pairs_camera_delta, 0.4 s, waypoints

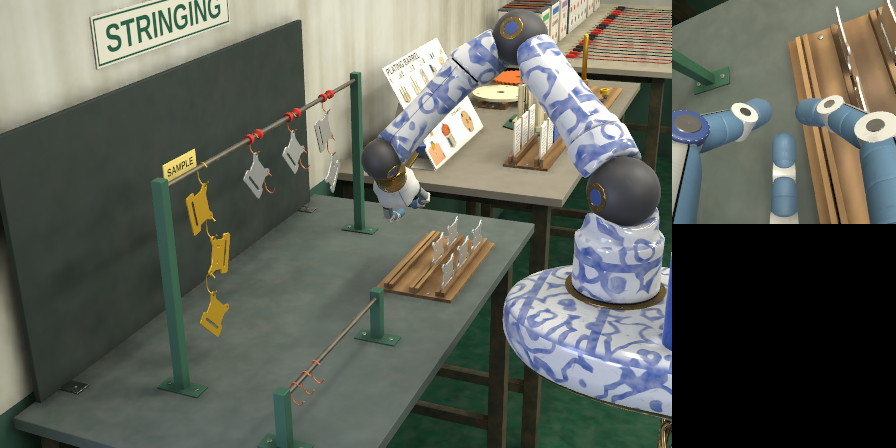R 144 -42 1953, 24 30 92, 41 83 -38, 20, tips 0 -18 146, 16 9 146, -16 9 146. Base. Camera 855, -4 -92 -38

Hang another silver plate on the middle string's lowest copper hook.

position x=+56 y=+45 z=+1 rotation rx=-15.2 ry=+7.1 rz=+11.7 grip=+1 thumb thumb_x=+0 thumb_y=-1 thumb_z=+0 index index_x=+0 index_y=+1 index_z=+0 middle middle_x=+0 middle_y=+0 middle_z=+0 | base forward=+0 left=+0 turn_left=+0.0
